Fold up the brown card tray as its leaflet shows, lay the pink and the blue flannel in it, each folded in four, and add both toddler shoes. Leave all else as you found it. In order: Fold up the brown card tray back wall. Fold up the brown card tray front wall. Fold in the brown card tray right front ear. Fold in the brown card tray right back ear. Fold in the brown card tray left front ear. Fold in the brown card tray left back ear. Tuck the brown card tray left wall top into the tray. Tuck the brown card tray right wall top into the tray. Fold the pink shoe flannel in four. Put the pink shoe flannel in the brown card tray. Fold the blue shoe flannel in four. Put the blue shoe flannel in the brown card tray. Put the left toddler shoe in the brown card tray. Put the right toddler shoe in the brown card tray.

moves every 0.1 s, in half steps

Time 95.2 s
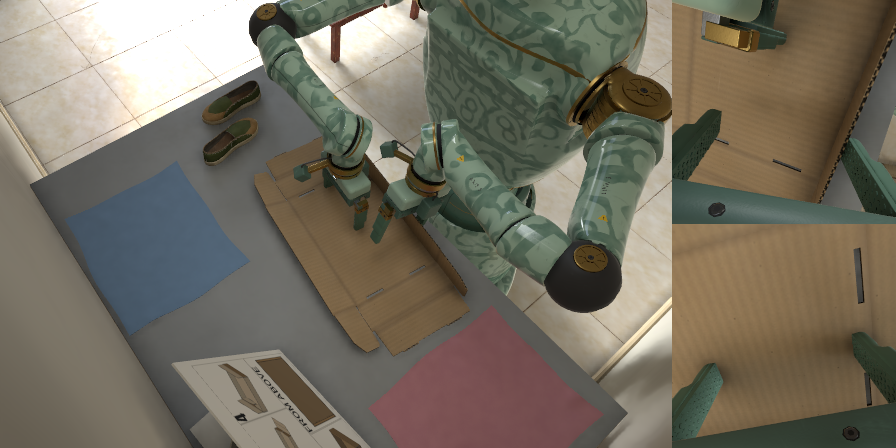C558 R509732404500600500448499585110e473672466 L534718382479597487582525551101e583655327

L486504489
L486506489
L486506489
L487508490
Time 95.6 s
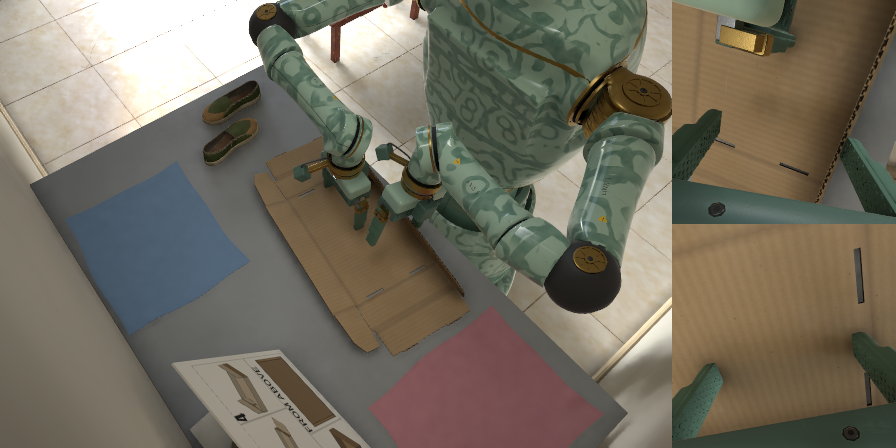C558 R509732404500600500448499585110e473672466 L532718380479597487582525551101e583655327

L489508491
L490508493
L494506495499500502500
hold
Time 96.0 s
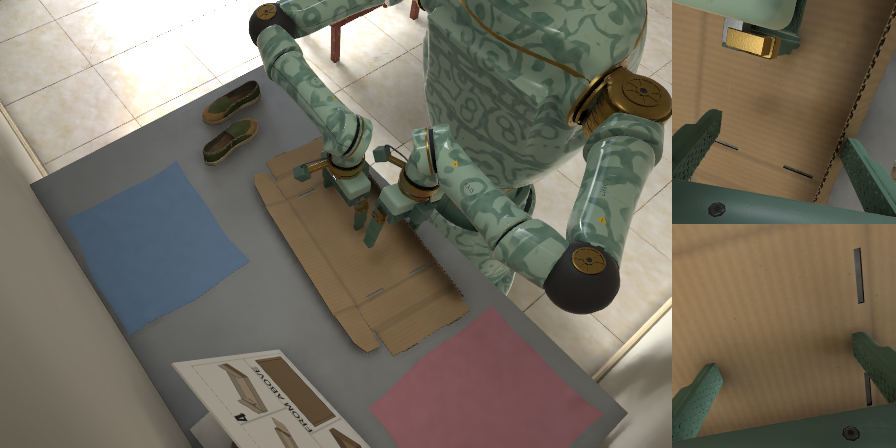C558 R509732404500600500448499585110e473672466 L531719380479597487582525551100e583656327

hold
L501502498
L506500502
L511498506
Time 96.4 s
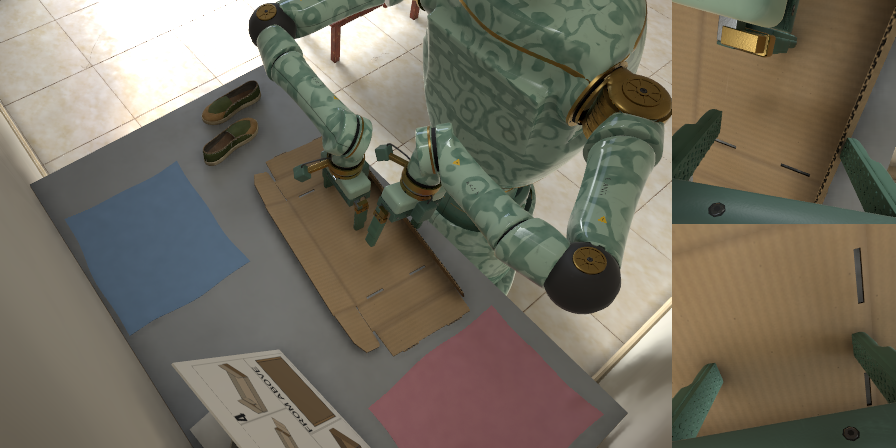C558 R509732404500600500448499585110e473672466 L532718381478597487582525551100e583655327

L512498507
L514500508
L512502507
L512502507
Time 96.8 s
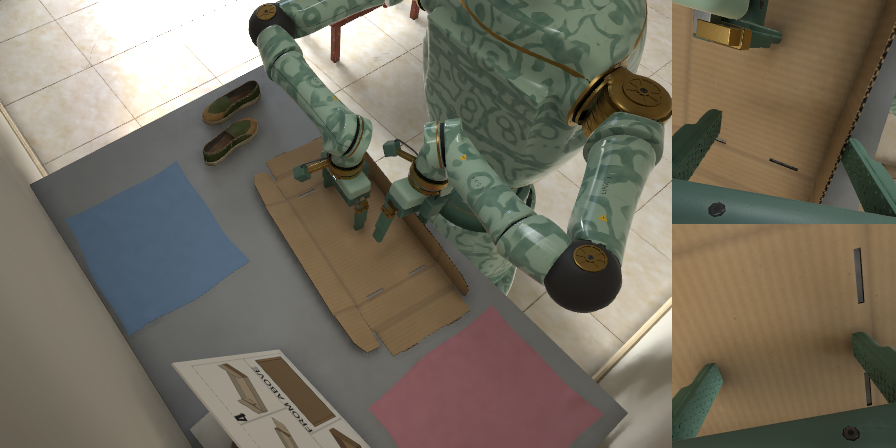C558 R509732404500600500448499585110e473672466 L536718383478597486582526551100e583654327

L511504506
hold
hold
hold
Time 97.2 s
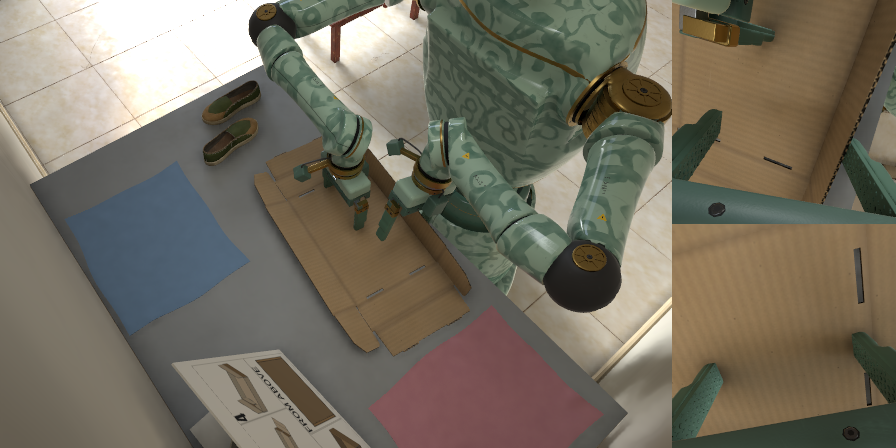C558 R509732404500600500448499585110e473672466 L537718383478597486582526551100e583654327

L505504504
L514506508
L519510512
L517510511
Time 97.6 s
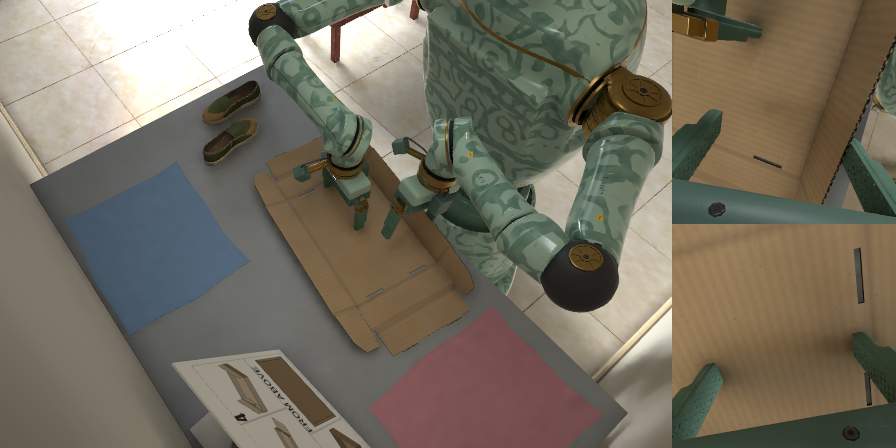C558 R509732404500600500448499585110e473672466 L540720385478596486582526551100e583655327

L511506506
hold
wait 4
L498502499
hold
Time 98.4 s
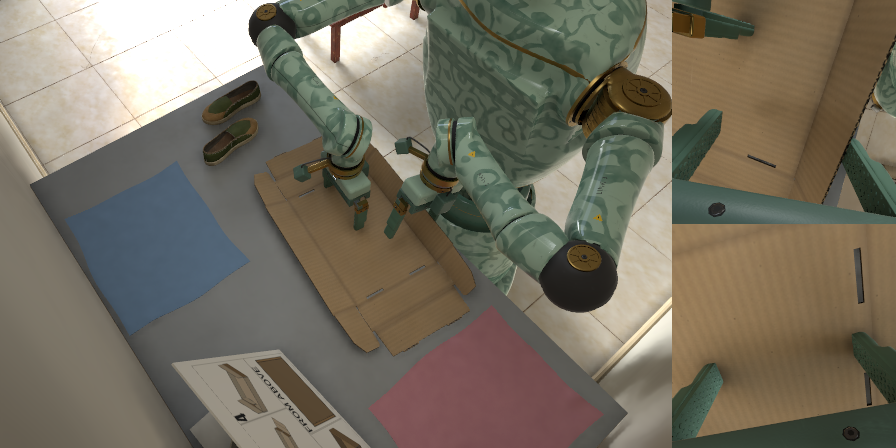C558 R509732404500600500448499585110e473672466 L541720386478597486582526551100e582655327

L498502499
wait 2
L488496493
L480492487
L478492486
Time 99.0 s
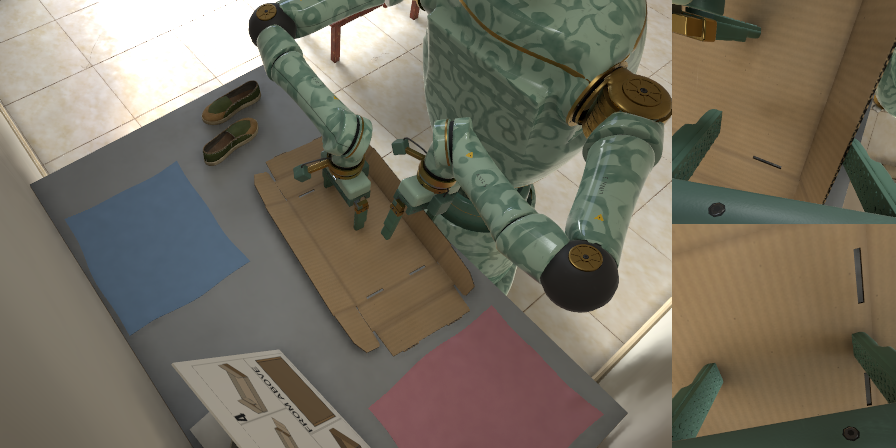C558 R509732404500600500448499585110e473672466 L539720385478597486582526551100e583655327

L480494487
L480494487
L480496487e504508498
L481500485
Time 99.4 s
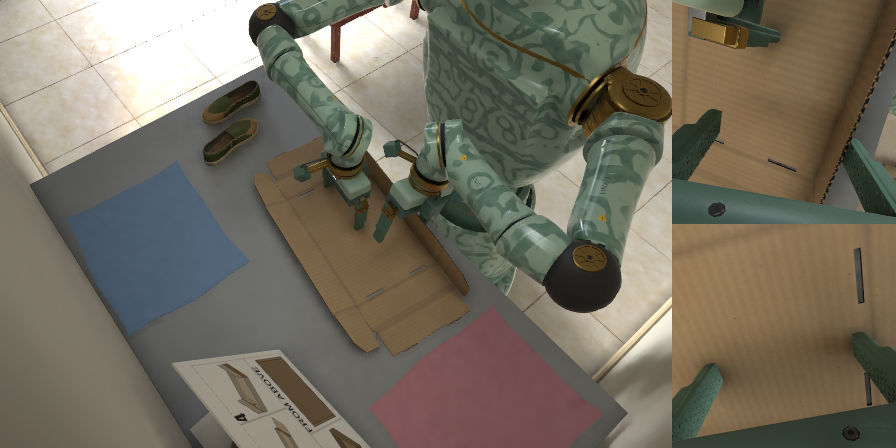C558 R509732404500600500448499585110e473672466 L535718382478597486582526551101e583655327

L481502485
L481504485
L481508485
L483510487
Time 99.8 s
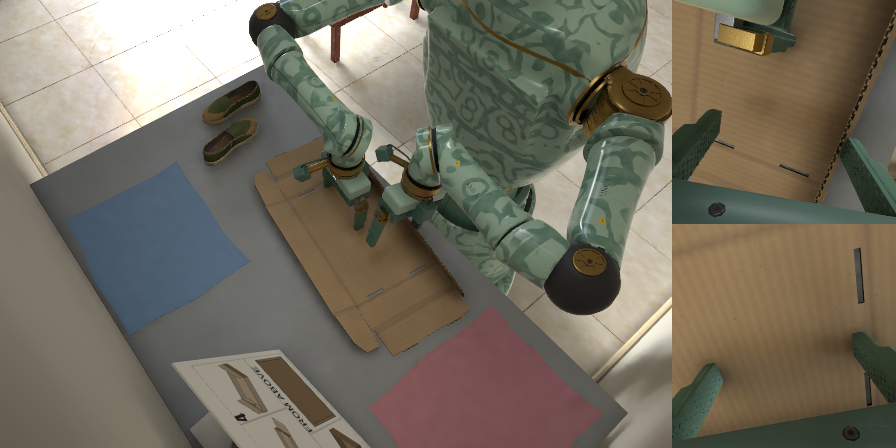C558 R509732404500600500448499585110e473672466 L532719380478597487582525551101e584656327

L483512487
L484514488
L486516489
L487516490
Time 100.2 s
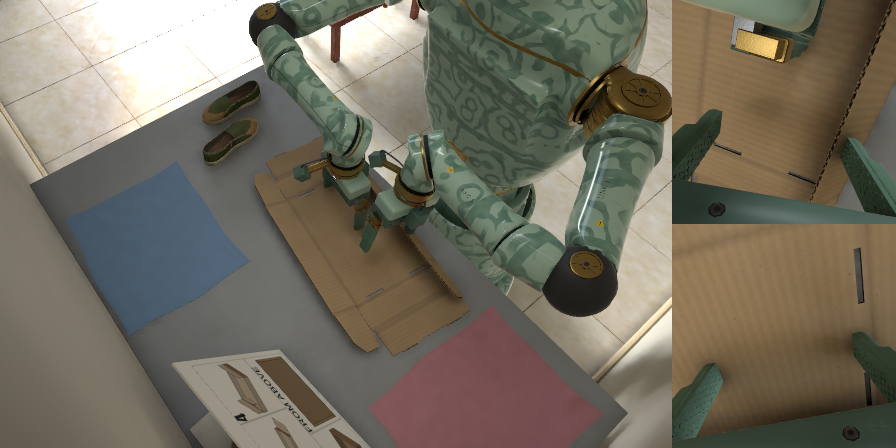C558 R509732404500600500448499585110e473672466 L529721379478597487582525551100e584658327

L489518491
L490518490
L490520490
L492520491
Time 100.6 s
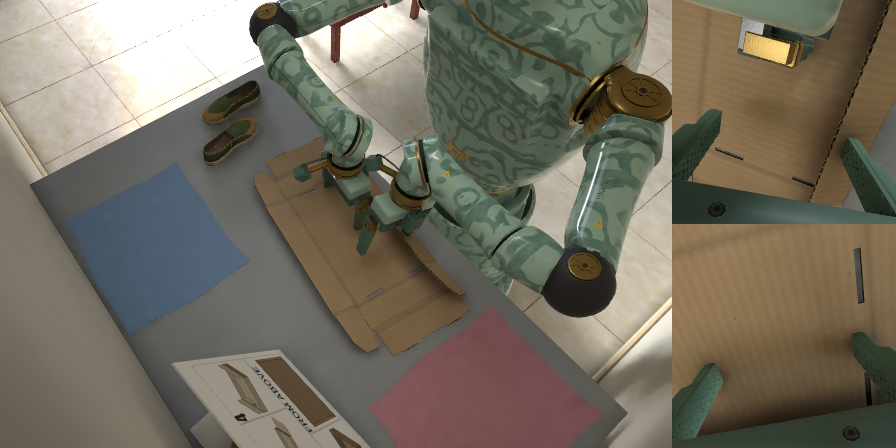C558 R509732404500600500448499585110e473672466 L528722378479597488582524551101e584659327

hold
hold
hold
hold
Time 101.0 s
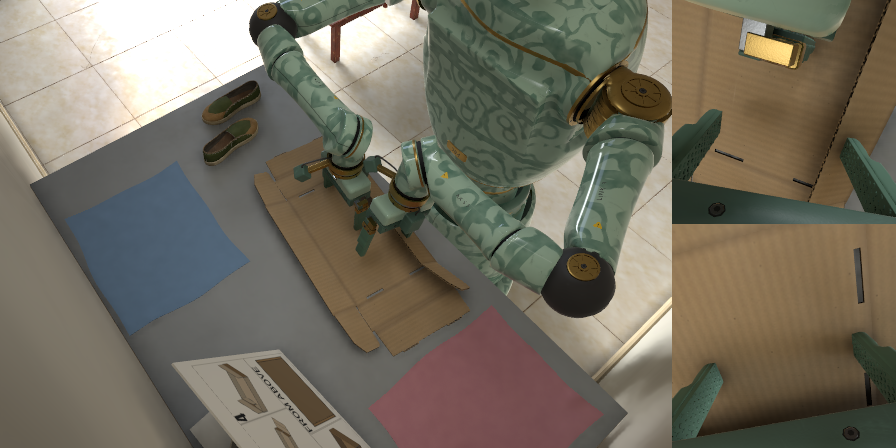C558 R509732404500600500448499585110e473672466 L528723378480597488583524551100e583660327

hold
hold
hold
hold
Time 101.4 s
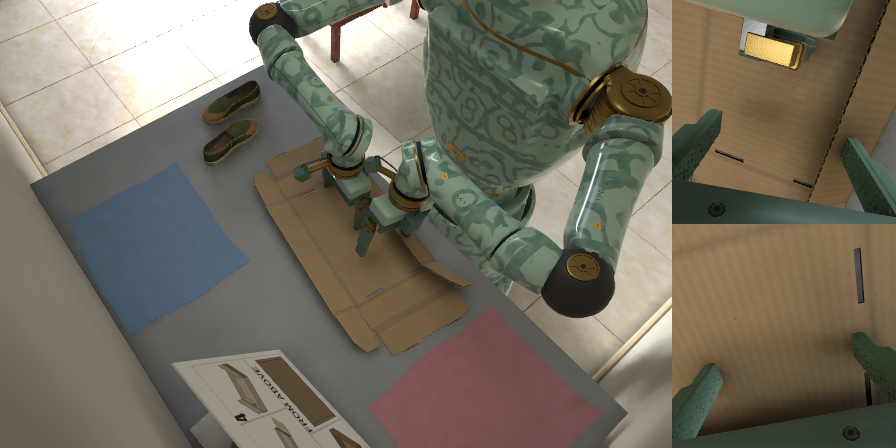C558 R509732404500600500448499585110e473672466 L528723378480597488583524551100e583660327

L495514494
L493514492
L493512492
hold
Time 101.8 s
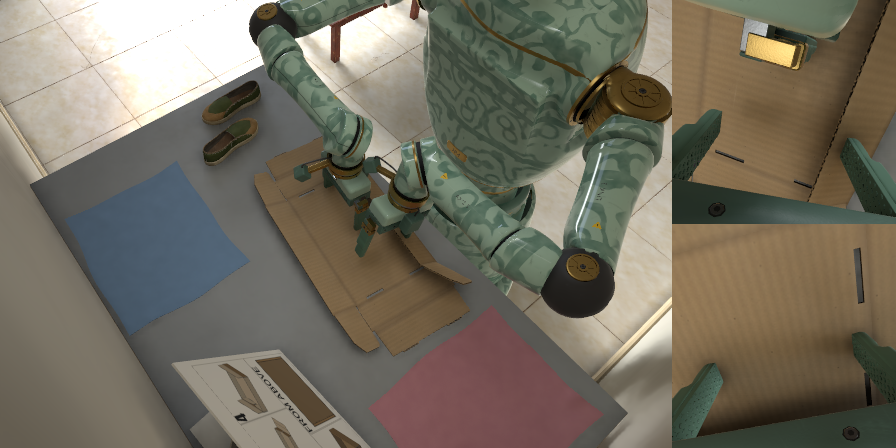C558 R509732404500600500448499585110e473672466 L527723378480597488583524551101e583660327

L493510492
hold
hold
L495508494
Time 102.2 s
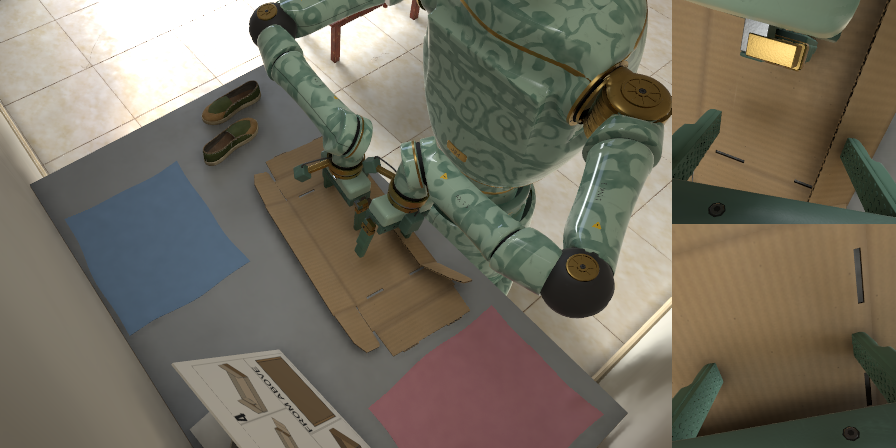C558 R509732404500600500448499585110e473672466 L527723378480597488583524551101e583660327

hold
L495510494
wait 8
L495508494
hold
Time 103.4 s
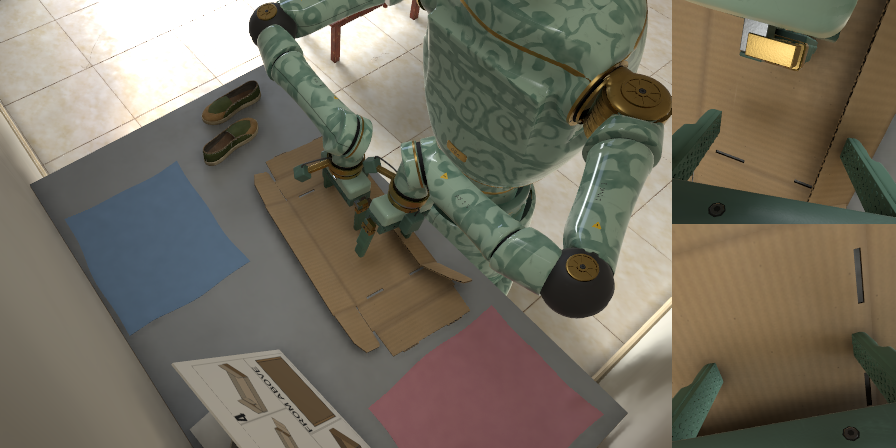C558 R509732404500600500448499585110e473672466 L527723378479597488582524551101e583660327

L495510494
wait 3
L501502496
L506496499496500502500
L509492502
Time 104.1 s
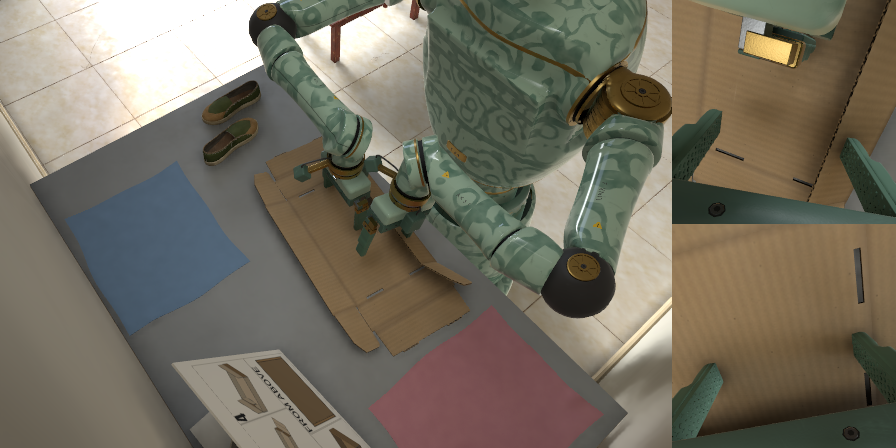C558 R509732404500600500448499585110e473672466 L528722378479597487582524551100e583659327

L510488503
L514488505
L517488508
L519490512
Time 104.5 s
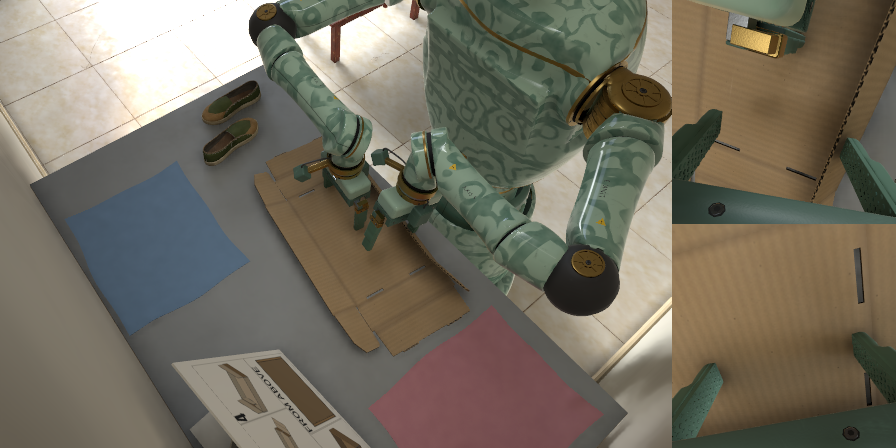C558 R509732404500600500448499585110e473672466 L531719379479597486582525551100e584656327

L522494514
L522498514
L522500514
L519504512
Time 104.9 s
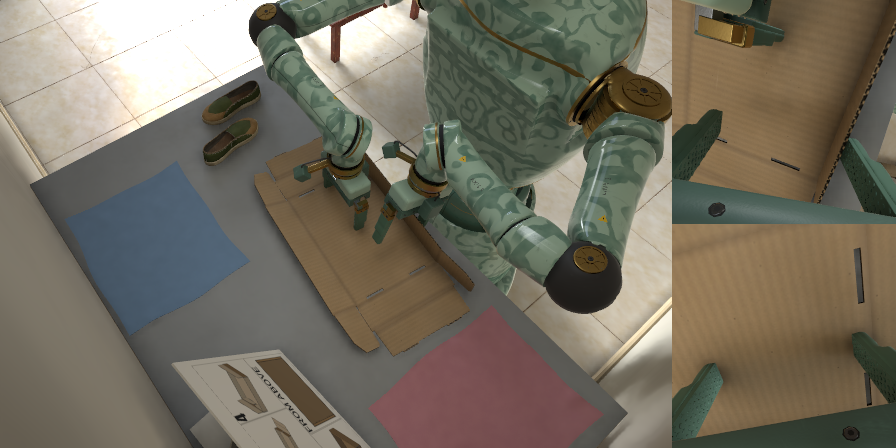C558 R509732404500600500448499585110e473672466 L536718382478597486582526551100e583655327

L517504511
L517494511501500498500
L513478510504500495500
L497466500507500490500
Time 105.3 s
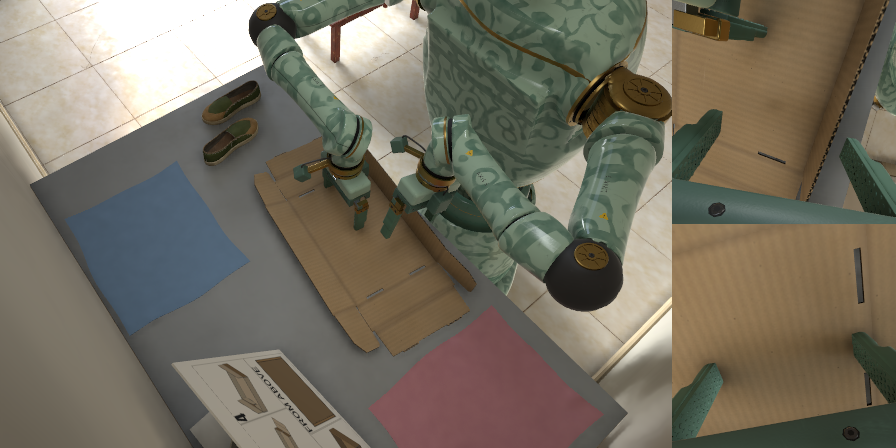C558 R509732404500600500448499585110e473672466 L539716384479597487582524551100e583653327

L480464487509500485500
L463478476512500481500
L450494469512500481500
L447502464511500483500
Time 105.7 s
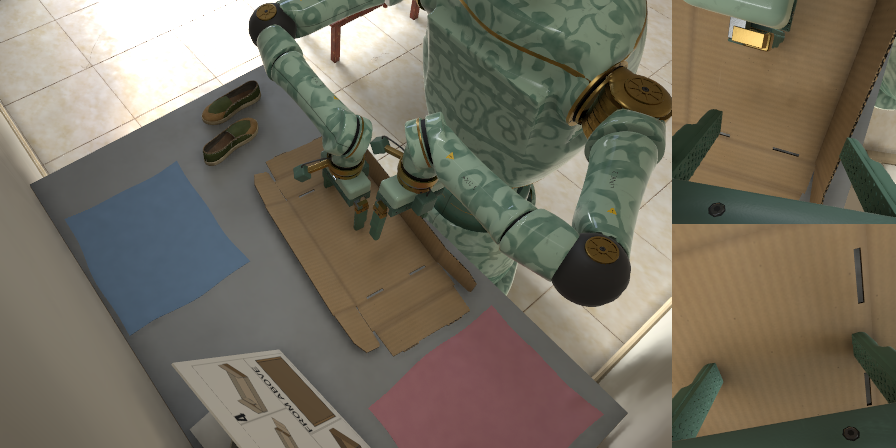C558 R509732404500600500448499585110e473672466 L533712380492600494585510552100e583650327

L447502464509500485500
L448504465509500485500
L447506467511500486500
L447506467511500486500
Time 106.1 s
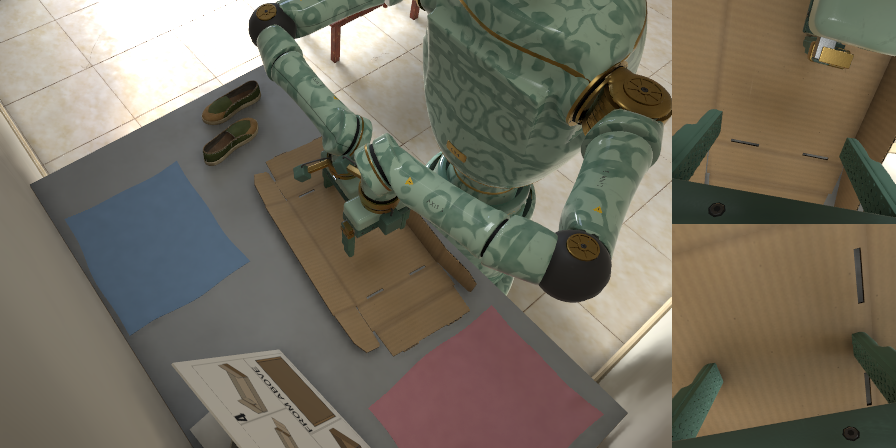C558 R509732404500600501448499585110e473672466 L521712373504600502585496552100e579652329

L447510467509500485500
L450514467508500486500
L448518465508500486500
L448518465508500486500
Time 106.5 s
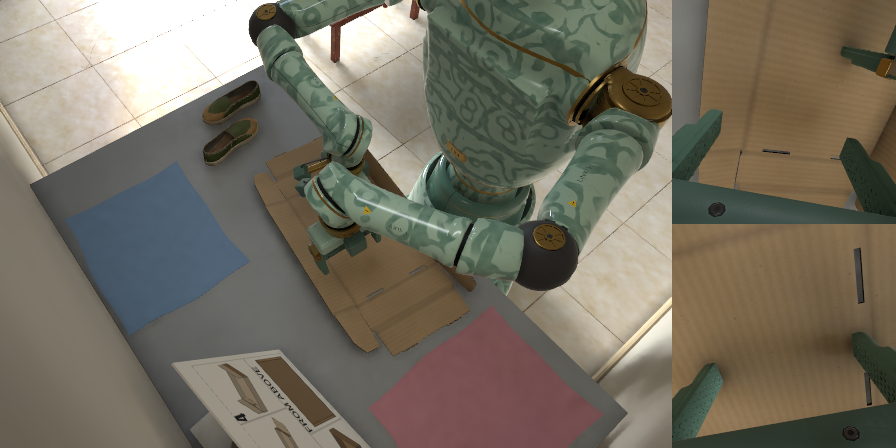C558 R509732404500600501448499585110e473672466 L510715366516598509584482552100e570655335

L452522471508500486500
L469536478505498491500
L487552490
L500550497
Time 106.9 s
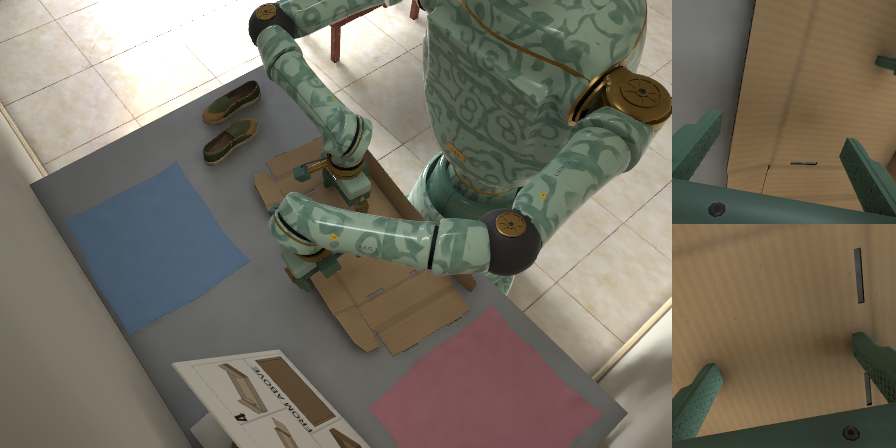C558 R509732404500600501448499585110e473672466 L504722362523596514582473551100e562660342

L500538500
L500520500
L500508500
hold
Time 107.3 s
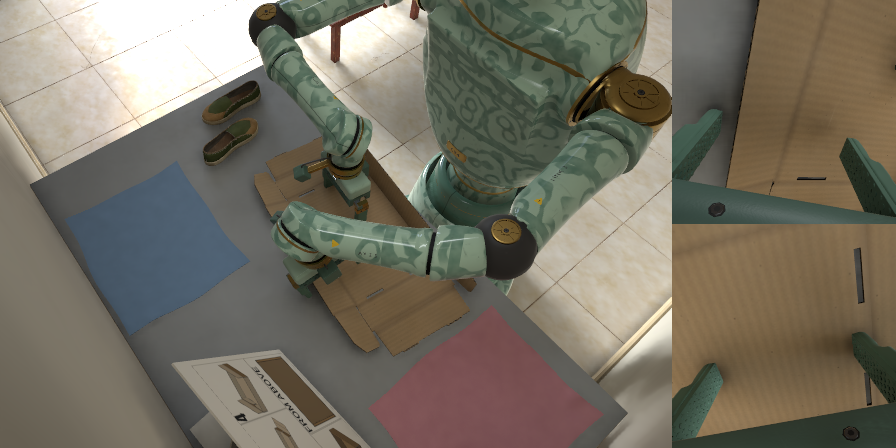C558 R509732404500600501448499585110e473672466 L504727362522597513582474551100e563663342

hold
L500502500
L502504501
L503504502
L503502502
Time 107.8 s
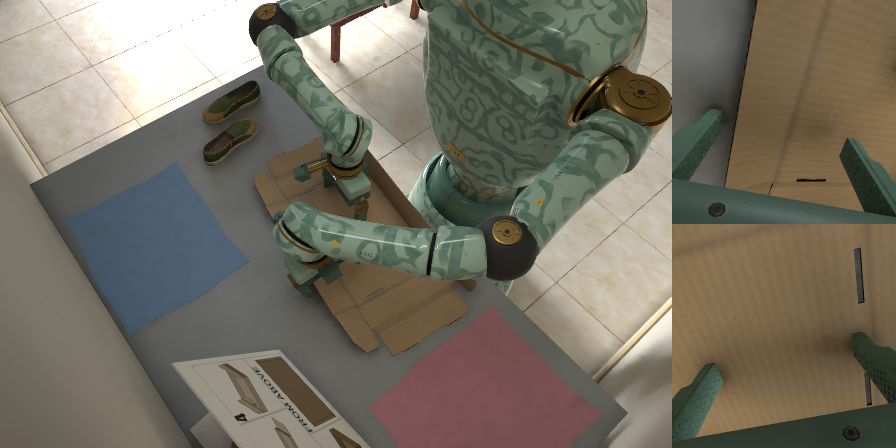C558 R509732404500600501448499585110e473672466 L504728363522597513582474551100e563663342

L503500502
L504500501
L504500501
hold
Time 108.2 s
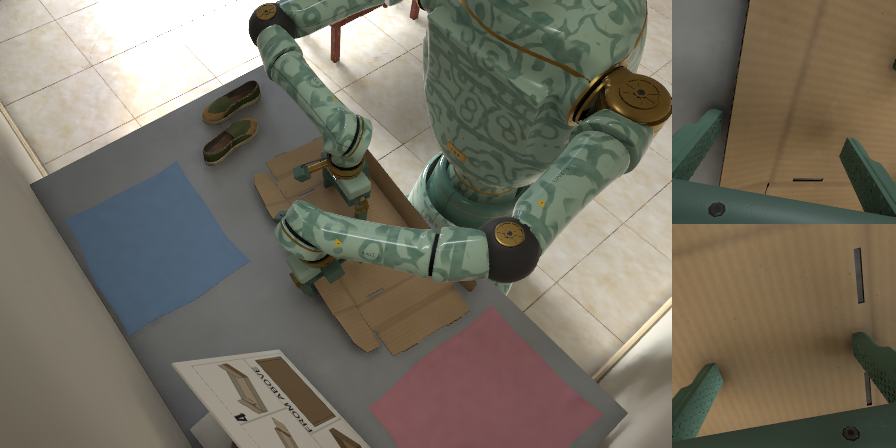C558 R509732404500600501448499585110e473672466 L505727363522597513582474551100e564663341

L503500502
L503500502
L503500502
L503500502
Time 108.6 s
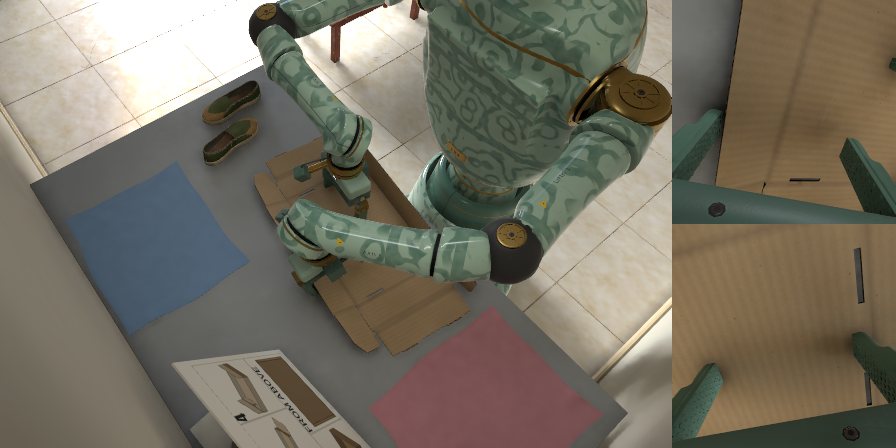C558 R509732404500600501448499585110e473672466 L506727363522597513582474551100e564663341

L503502502
L503502502
hold
L498500499
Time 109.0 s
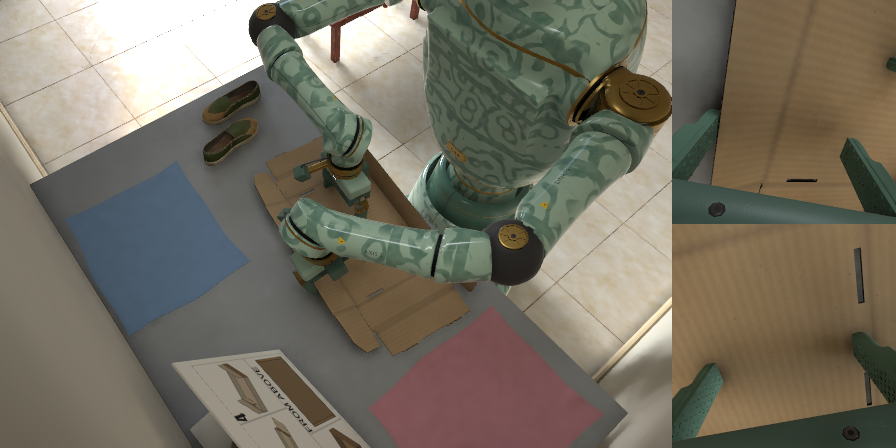C558 R509732404500600501448499585110e473672466 L506727364522597513582475551100e565663340

hold
hold
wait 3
L502496501
L506492502
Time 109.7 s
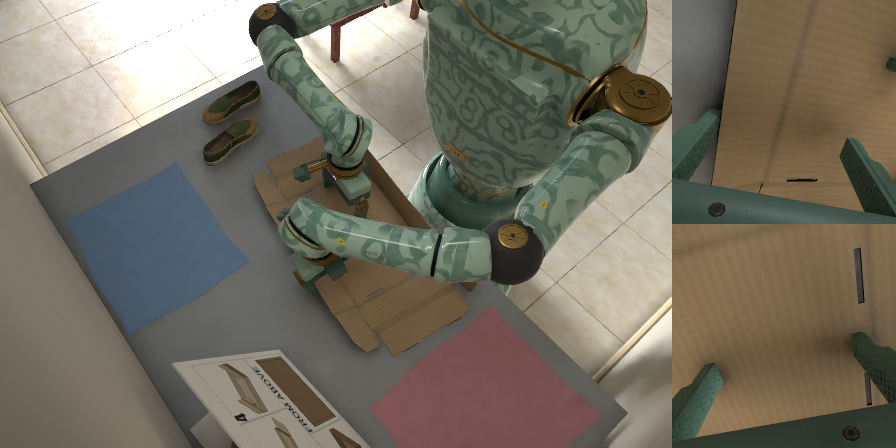C558 R509732404500600501448499585110e473672466 L506727364522597513582474551100e565663340

L506488502
L506488502
L505490504
L506490505
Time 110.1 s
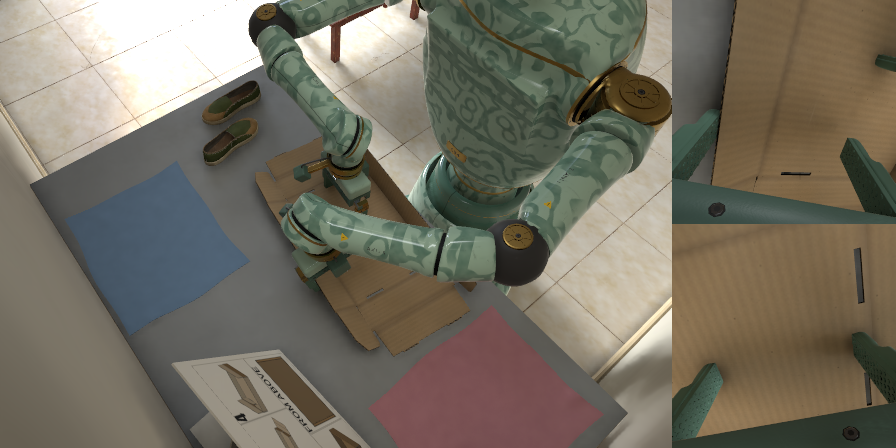C558 R509732404500600501448499585110e473672466 L507725364522597513582474551101e565661339

L506490505
L506490505
L508490506
L509488505
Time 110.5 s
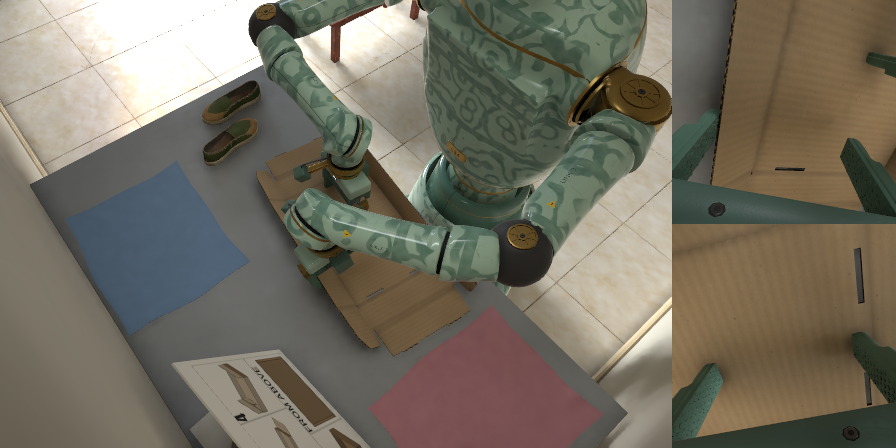C558 R509732404500600501448499585110e473672466 L509723365522597513582475552101e566660338

L508488506
L508490506
L510490507
L510490507
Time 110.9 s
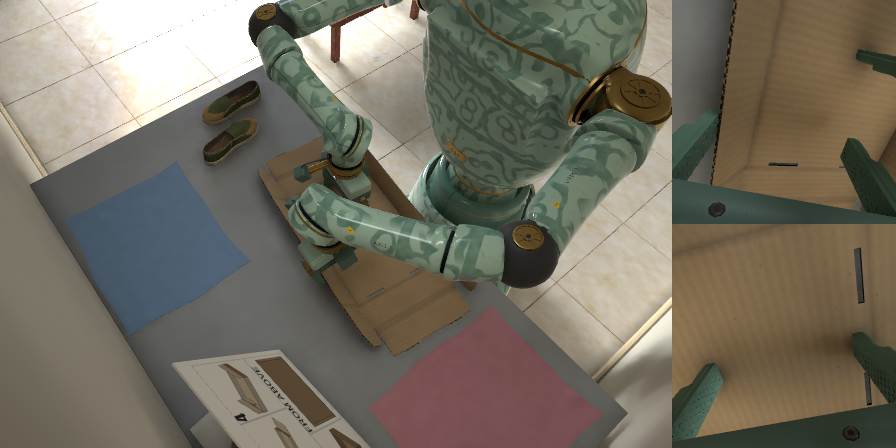C558 R510732404500600501447499585110e473672466 L510721366522597513582474552102e568659337

L510490507
L510492507
L511492509
L511492509
